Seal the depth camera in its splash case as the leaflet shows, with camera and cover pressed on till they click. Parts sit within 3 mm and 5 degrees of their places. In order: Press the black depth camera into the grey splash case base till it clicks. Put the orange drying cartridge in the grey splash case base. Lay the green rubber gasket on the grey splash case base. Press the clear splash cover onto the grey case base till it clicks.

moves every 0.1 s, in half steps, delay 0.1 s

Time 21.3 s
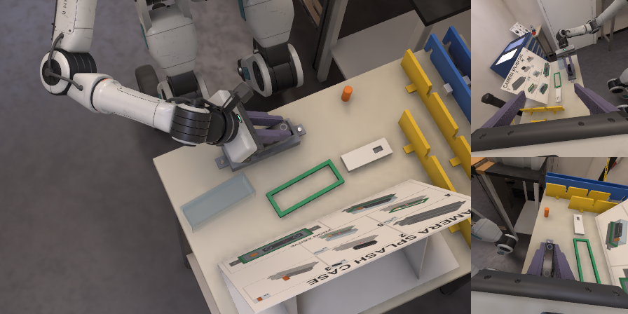C568 R527825399563571530543500409023e425802417 L595759426443554438446532578128e628756535

hold
hold
R499500502
hold
hold
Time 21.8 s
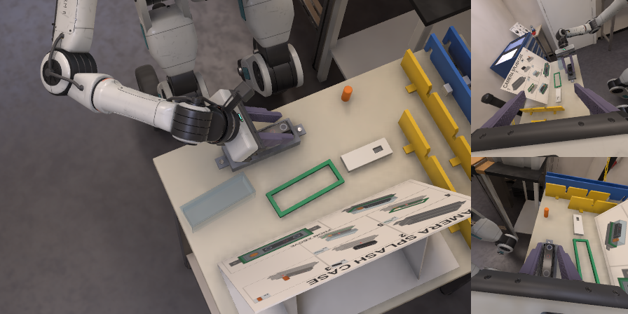C568 R528824399563572529543500409040e425802416 L595759426443554438446532578128e628756535

hold
R505478503500500500504
R515456510
R543458529501500498500
R571474549502502497500
R586490559502502497500
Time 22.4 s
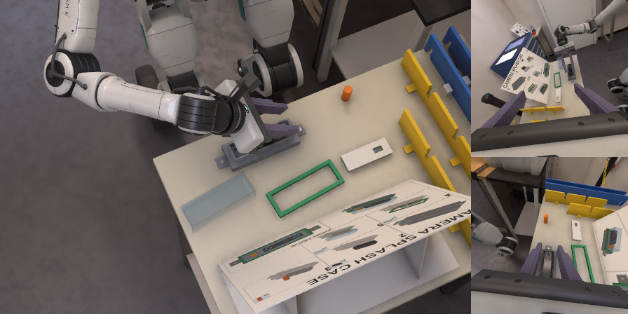C568 R532817402563572530543500409040e429800414 L595759426443554438446532578128e628756535

R588504560502500497500
R587514561501500494500
R581518556e557522519
R561524543502500497500
R538526526
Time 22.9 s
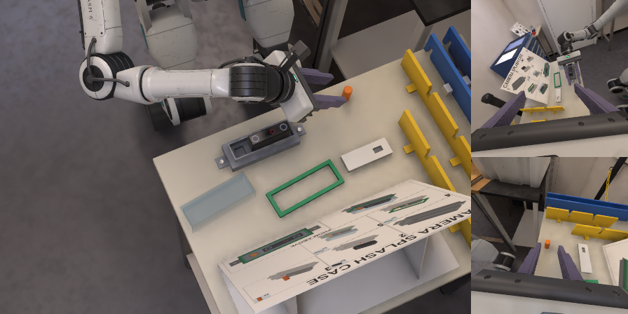C568 R555819418566569530542500409044e445803416 L595759426443554438446532578128e628756535

R516518512
hold
hold
hold
R506512501
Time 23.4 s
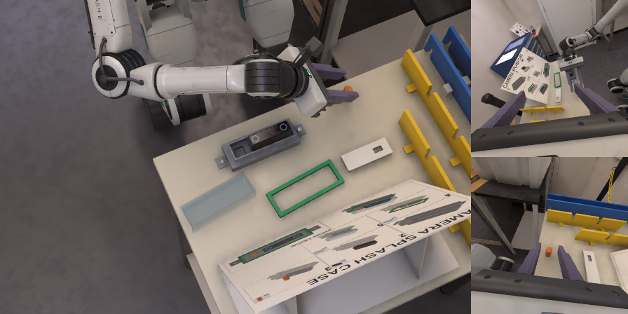C568 R560822422566568531542500409044e448805418 L595759426443554438446532578128e628756535

R514524504
R514524504
R510518504498502499500
R505510503
R502504501
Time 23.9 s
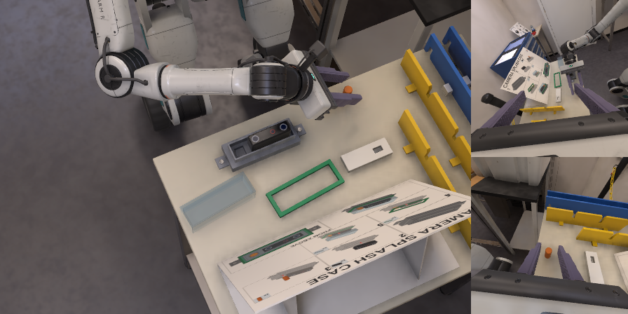C568 R563827423567568530542500409044e449807420 L595759426443554438446532578128e628756535

hold
R500500500500500500460
R500500500500500500460
R500500500500500500460
R500500500500500500462
hold
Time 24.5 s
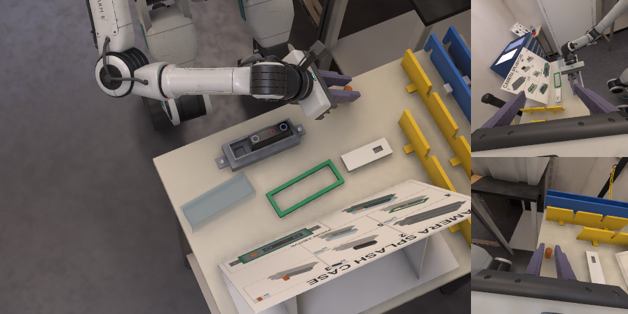C568 R563828423567568530541500409017e449807420 L595759426443554438446532578128e628756535

hold
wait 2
R495480497
R486460491
R463452479
R441452466
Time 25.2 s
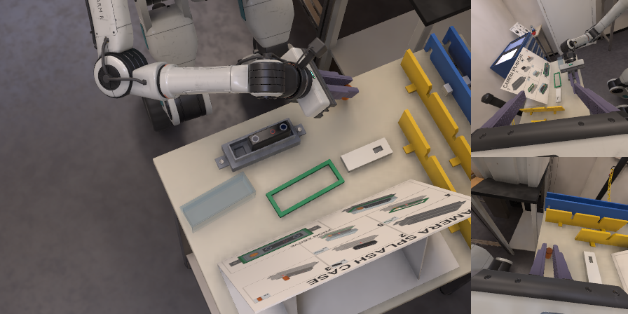C568 R562823422567568530541500409017e449806419 L595759426443554438446532578128e628756535

R424462455
R419470452e444490491
R418476451
R416480450
R416482450
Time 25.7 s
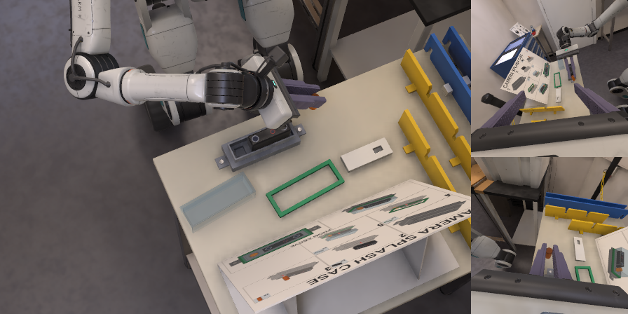C568 R542813410567568530541499409017e434802415 L595759426443554438446532578128e628756535

R416482450
R416484450
R416490450
R421508453
R433526460
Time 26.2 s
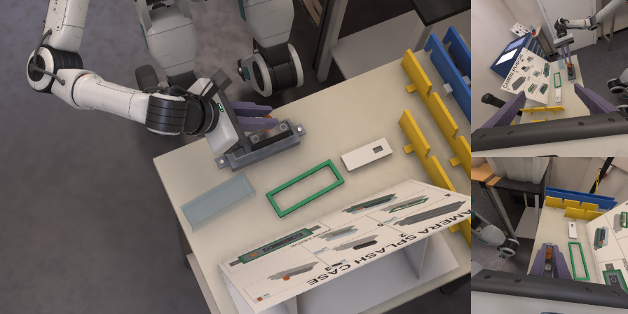C568 R518809396567568530541499409017e418797415 L595759426443554438446532578128e628756535

R458536476
R483538489
R497526498
R500510500e505508503
hold
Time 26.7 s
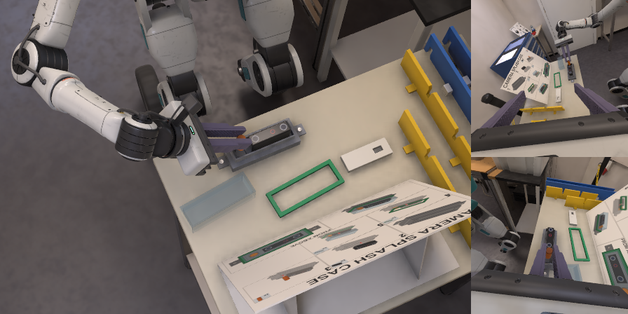C568 R508817390567568530541500409017e412798418 L595759426443554438446532578128e628756535

R502500501
hold
hold
R500510500500498500500
R502522501
R502528501
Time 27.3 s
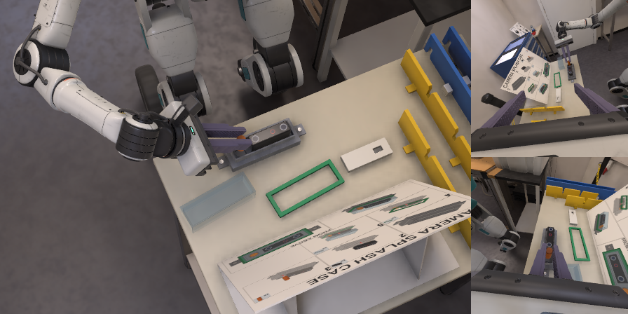C568 R509818390567568530542500409017e413799418 L595759426443554438446532578128e628756535

R500526500
R500524500
R500522500
hold
R500512500
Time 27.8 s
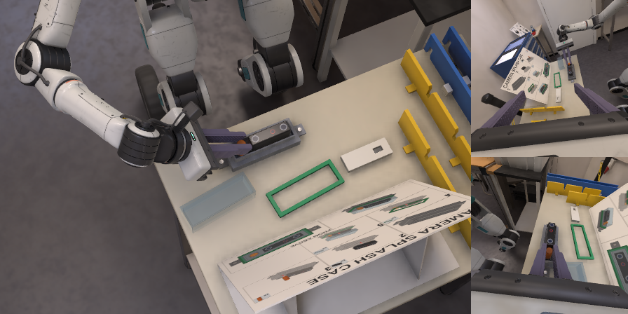C568 R509823390567568531542499409017e412801420 L595759426443554438446532578128e628756535

R500500500
hold
R500500500502500501518
hold
hold
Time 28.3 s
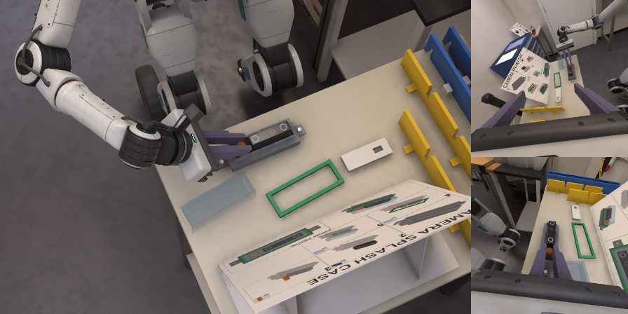C568 R509825390566568531542500409017e413801420 L595759426443554438446532578128e628756535

hold
hold
R500500500
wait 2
R501474498500500500540
R509452494500498500540
R534450476499496497540
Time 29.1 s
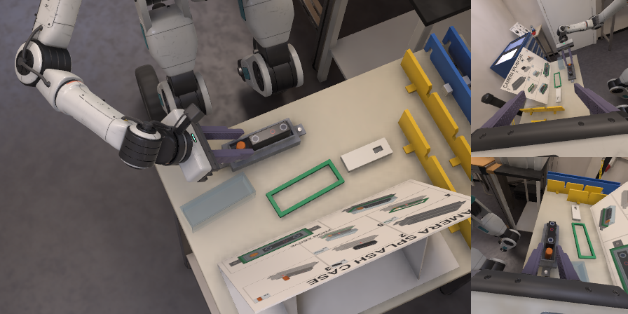C568 R509823390566568531542501409035e413800419 L595759426443554438446532578128e628756535

R562464461500494496540
R577494452502494497540
R583526446502494497529
R582546445500492496500
R577550449498494496500
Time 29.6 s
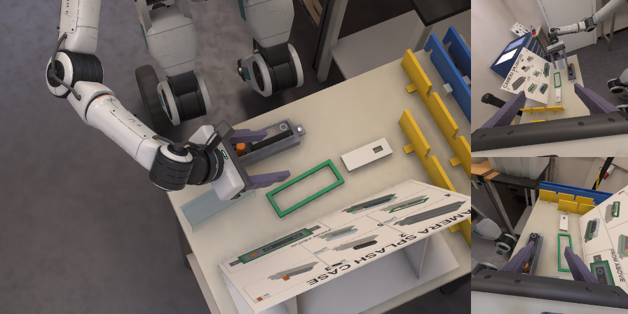C568 R525818380566565536547501412082e433794410 L595759426443554438446532578128e628756535

R557548462498496499500
R534542476498498499500
R515526488
R505512496
hold
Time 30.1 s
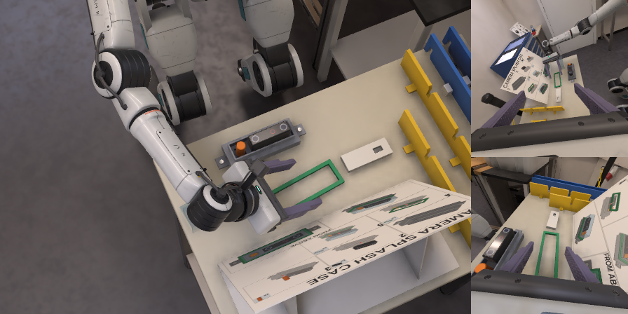C568 R538829372566564540551500414082e452787408 L595759426443554438446532578128e628756535

hold
R504512500
R510522506
R512524507500502500500
R508520505
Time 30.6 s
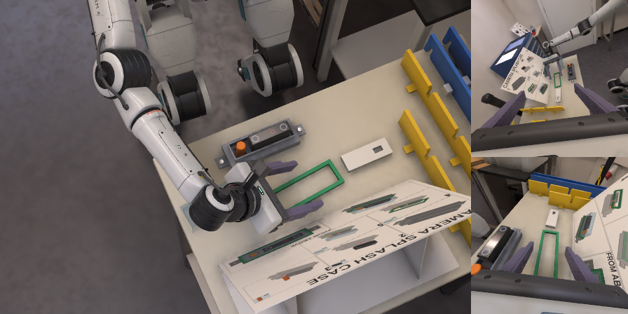C568 R539831372566564539551500414082e453788409 L595759426443554438446532578128e628756535

R505512503
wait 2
R500498500500500500460
R500498500500500500460
R498500499500500500460
hold
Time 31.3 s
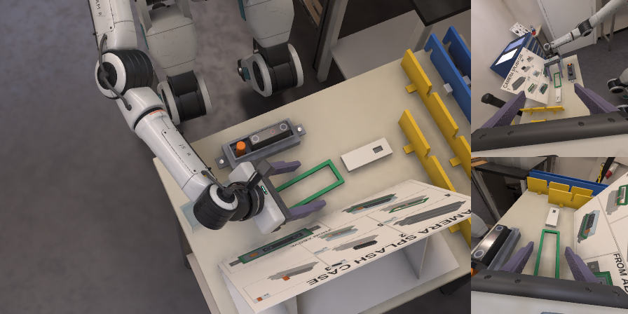C568 R541834373567564538550500414082e453789409 L595759426443554438446532578128e628756535

R500500500500500500460
R500500500499500502460
R500500500500500500490
R500500500500500500490
R500500500500500500490
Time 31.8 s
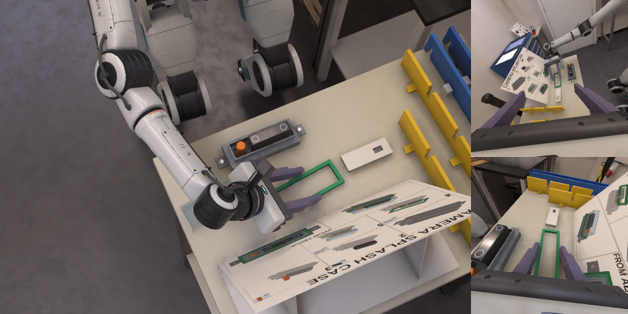C568 R540834373566564538550499413054e453789409 L595759426443554438446532578128e628756535

hold
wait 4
R499478502
R494456506
R480442521500502500500
R462440538502504501500e431530509
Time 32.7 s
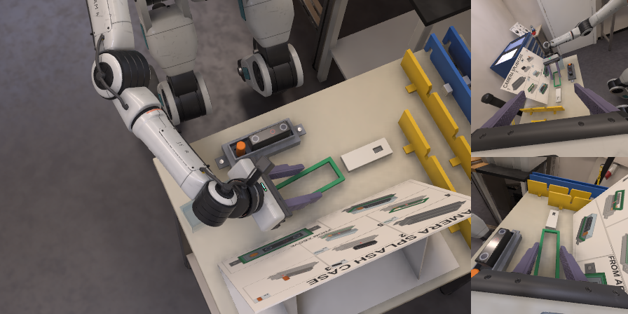C568 R540829373566565538550499413054e451789409 L595759426443554438446532578128e628756535

R447450554503506499500
R438466565503508499500
R434478567503506499500
R439488563503506499500
R456500548
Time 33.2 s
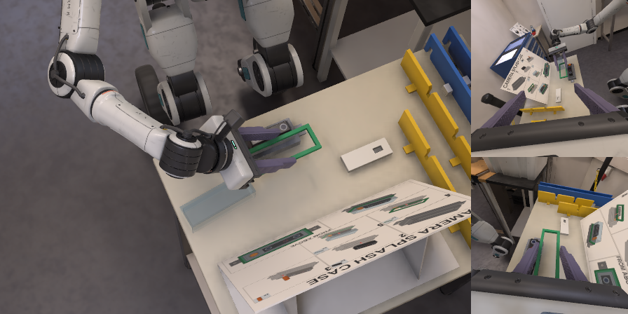C568 R525818388568565533544499410054e427799414 L595759426443554438446532578128e628756535

R472512530503502499500
R487512513
hold
hold
R500510500
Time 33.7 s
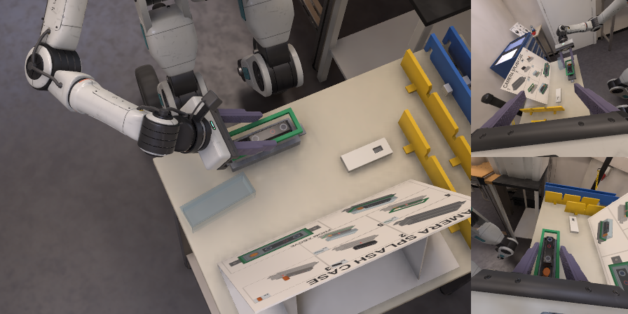C568 R519819395570564532541500409054e417802419 L595759426443554438446532578128e628756535

R500520500498498499500
R500526500
R500528500
R498528499
R498526499
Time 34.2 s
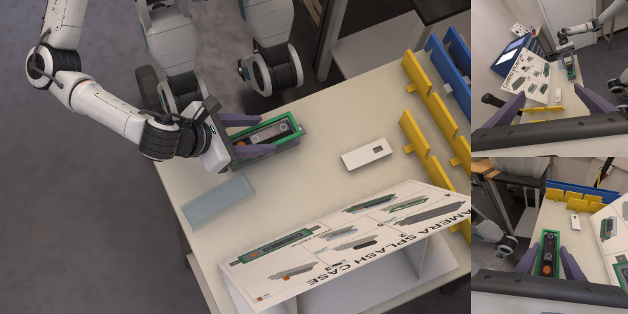C568 R519824395570564532542499409054e417803420 L595759426443554438446532578128e628756535

R500522500
R500520500
R500510500
hold
hold
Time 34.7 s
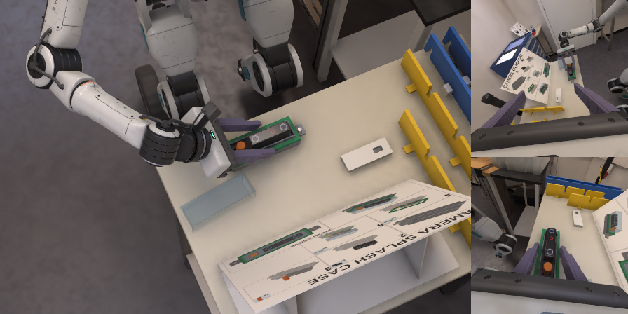C568 R519829395570564532542499409054e417805422 L595759426443554438446532578128e628756535

R500502500499500502518
hold
hold
hold
hold
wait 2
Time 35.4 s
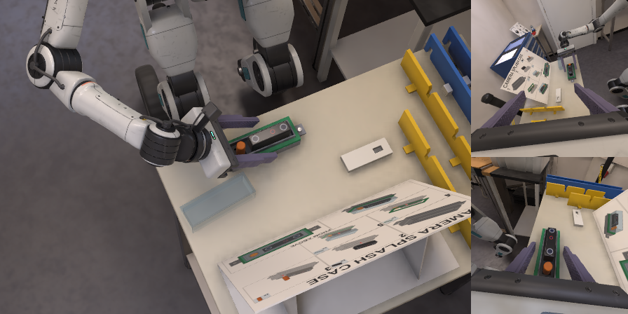C568 R518829395570564532542499409072e417805422 L595759426443554438446532578128e628756535

hold
R499480497
R495460492
R481448474499498502500
R465450454501496503500
R454466438501494503500
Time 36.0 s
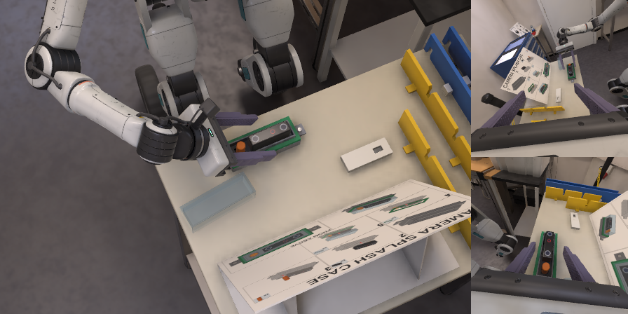C568 R517822392569565532543499410072e417802419 L595759426443554438446532578128e628756535

R449484428499492502500
R445498423498492503500
R445506423500492504500
R445512425500494504500
R451516431498494503500
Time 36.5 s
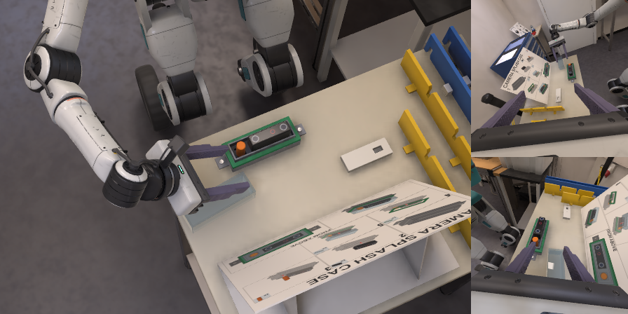C568 R502818373565566537549500413072e421791411 L595759426443554438446532578128e628756535

R464520449
R477524469498498503500
R490518486
hold
hold
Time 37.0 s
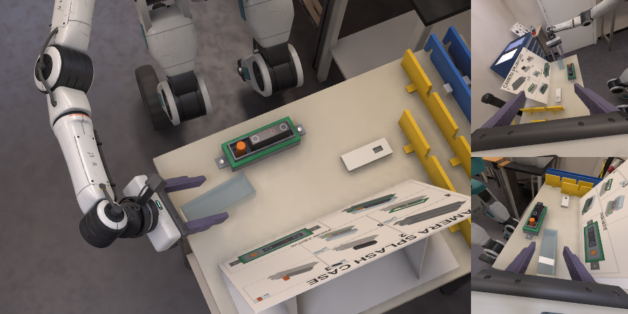C568 R494822361563568539552501415072e428783406 L595759426443554438446532578128e628756535

hold
R503510502
R510520506
R514528509497498501500
R515530510
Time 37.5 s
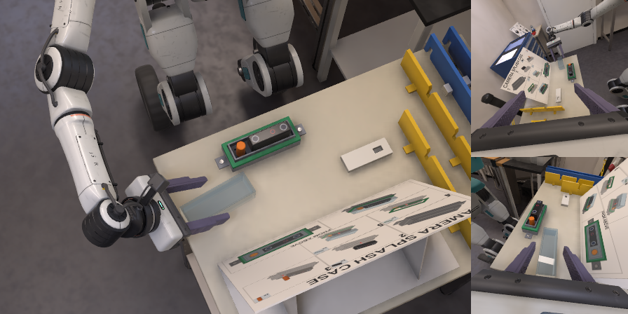C568 R495824362562568538552501414072e428784407 L595759426443554438446532578128e628756535

R512524510
R507516507
R503508502
hold
hold
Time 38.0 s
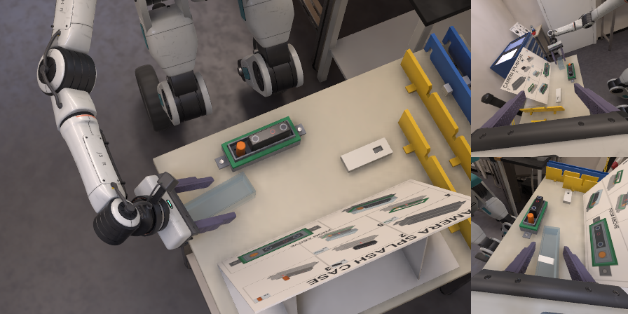C568 R497830364562569538553500415072e428788408 L595759426443554438446532578128e628756535

R500500500500500500460
R500500500500500500460
R500500500500500500460
R500500500500500500460
R500500500500500500490
R500500500500500500490
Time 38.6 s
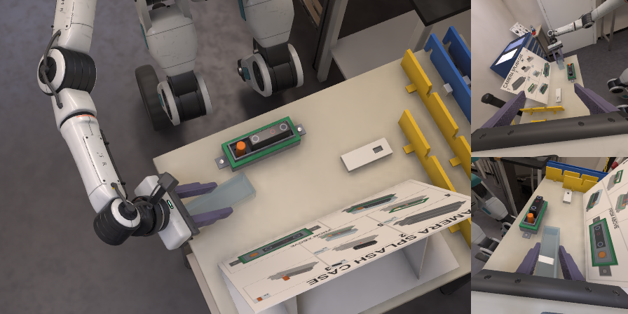C568 R497830364562569538552500415048e428788408 L595759426443554438446532578128e628756535

R500500500500500500490
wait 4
R501474503
R505448508
R519432526500502500500e485504505
R535430550500506500500
R548450570500508500500
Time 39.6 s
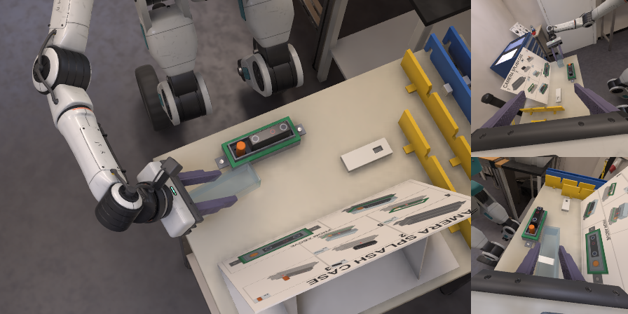C568 R500819368562569537551500414048e425787408 L595759426443554438446532578128e628756535

R556476585501508498500
R561494590503508499500
R559502587503508499500
R546506569501506498500
R533504549501506498500
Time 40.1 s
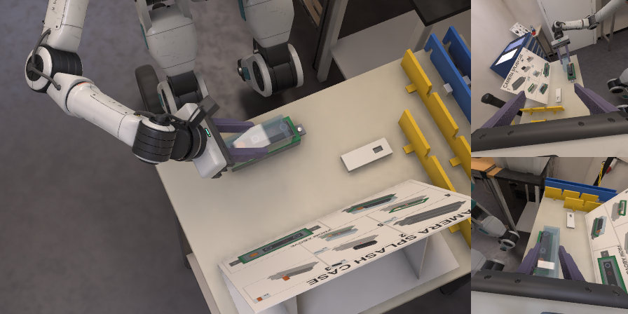C568 R515814390564570531544500410048e419796414 L595759426443554438446532578128e628756535

R517502525
hold
hold
hold
R500500500501498498500
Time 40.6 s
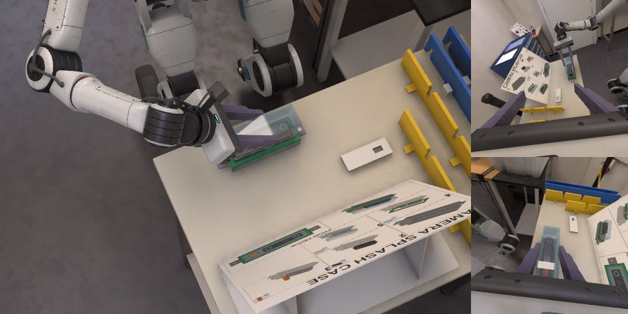C568 R518815395566569530542500409048e419798416 L595759426443554438446532578128e628756535

hold
R500510500501498498500
R500520500
R500526500
R500526500
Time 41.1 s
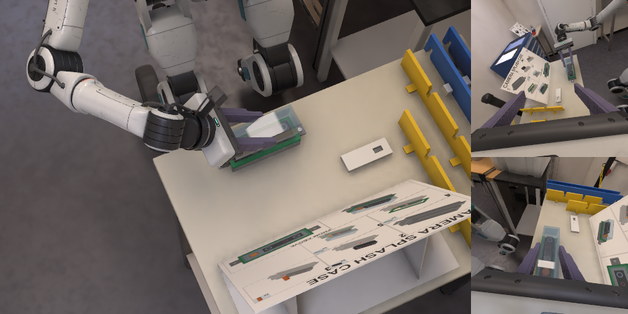C568 R519818395566568532543500410048e419799416 L595759426443554438446532578128e628756535

R500522500
R500518500
R500512500
hold
hold
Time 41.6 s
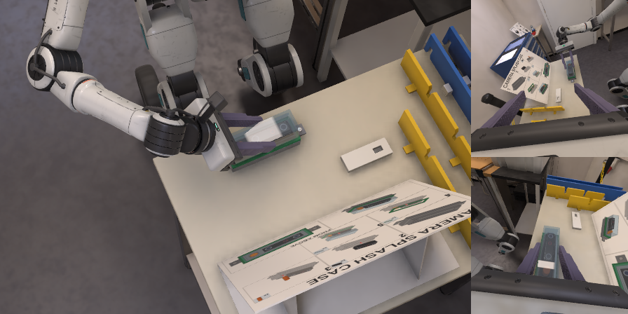C568 R519823395566568531543500410048e418801418 L595759426443554438446532578128e628756535

hold
R500506500
R500512500
R500512500
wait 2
R500502500
R500496500
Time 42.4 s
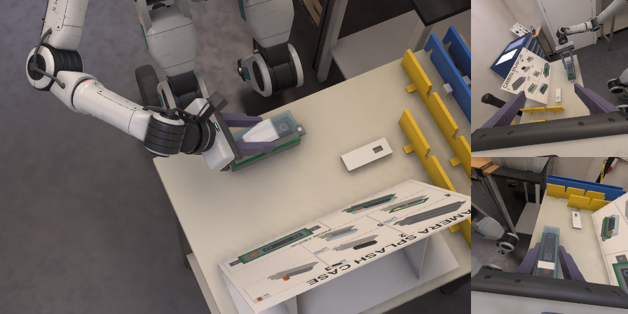C568 R519823395566569531543500410048e418801418 L595759426443554438446532578128e628756535

R500494500
hold
hold
R501494498500500500531
hold
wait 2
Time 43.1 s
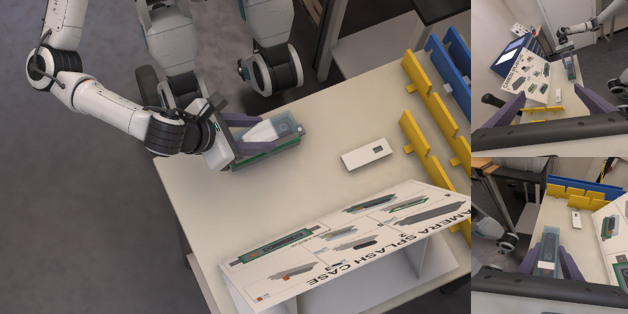C568 R519823395566568531543500410051e418801418 L595759426443554438446532578128e628756535

R499502502
hold
R497488501
R496462500
R481438497e496480488
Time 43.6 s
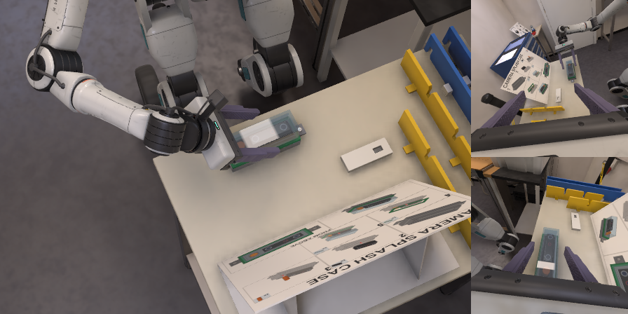C568 R518820395566568531543500410079e418801418 L595759426443554438446532578128e628756535

R454422495e481474488
R432420492
R418426491
R423440492
R436454493
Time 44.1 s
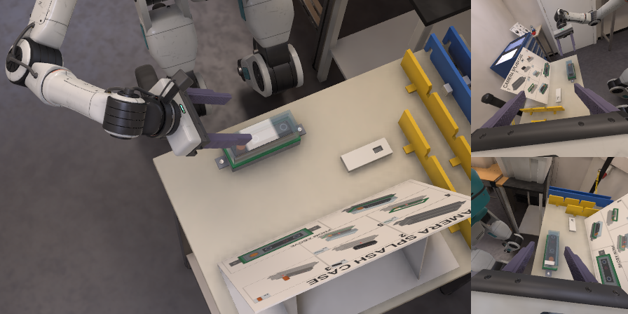C568 R502800393566569530542499409079e411793415 L595759426443554438446532578128e628756535

R458472495
R482490498
hold
hold
hold
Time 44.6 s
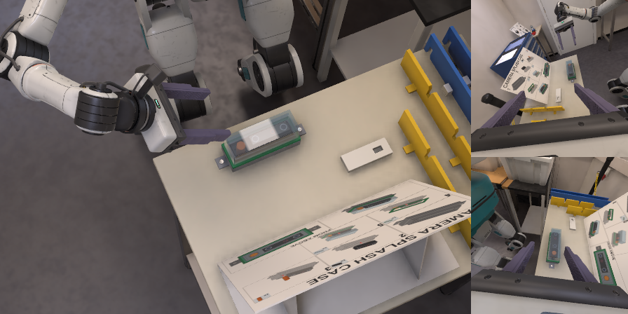C568 R495795392566568531543500410079e406789416 L595759426443554438446532578128e628756535

hold
hold
hold
hold
hold
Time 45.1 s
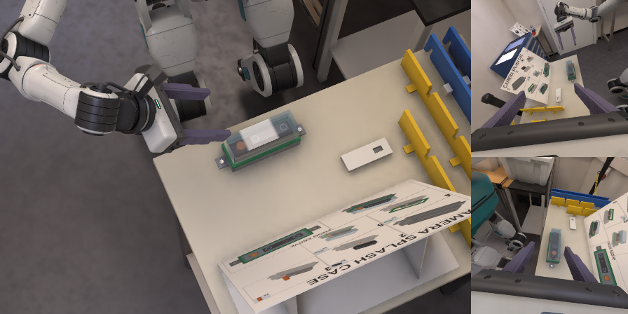C568 R495795392566569531543500410079e406789416 L595759426443554438446532578128e628756535

hold
hold
hold
hold
hold
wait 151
done
